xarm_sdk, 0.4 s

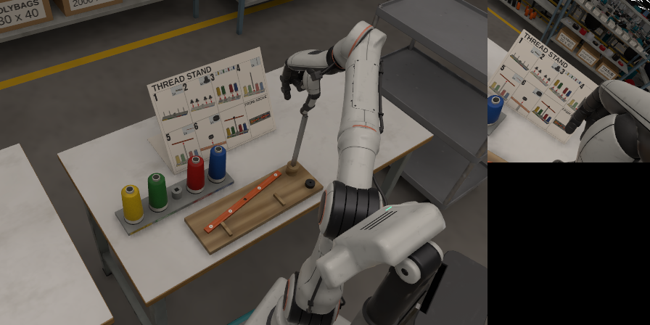R 370 -385 1087, 2 0 -100, 95 -32 2, 29, tips 21 31 176, 22 102 178, 9 62 105, -14 57 94, -30 55 85. Base. Camera -15 523 1890, 34 -58 -74, -81 -58 8
arm.set_servo_cartesian([369.8, -384.7, 1087.4, 179.0, -0.5, 71.3])
arm.set_gripper_position(182)
arm.move_thumb(21.4, 31.1, 176.4)
arm.move_index(21.9, 101.5, 178.2)
arm.move_middle(8.9, 61.6, 105.3)
arm.move_ring(-14.0, 57.0, 94.0)
arm.move_little(-30.4, 55.5, 84.5)
base.move(0.0, 0.0, 0.0)

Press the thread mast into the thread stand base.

arm.set_servo_cartesian([343.8, -423.4, 1086.8, 179.4, -0.2, 71.3])
arm.set_gripper_position(183)
arm.move_thumb(21.3, 31.3, 176.4)
arm.move_index(21.7, 101.7, 178.2)
arm.move_middle(8.8, 61.4, 105.5)
arm.move_ring(-14.1, 57.0, 94.1)
arm.move_little(-30.0, 55.5, 85.0)
base.move(0.0, -0.2, 0.0)
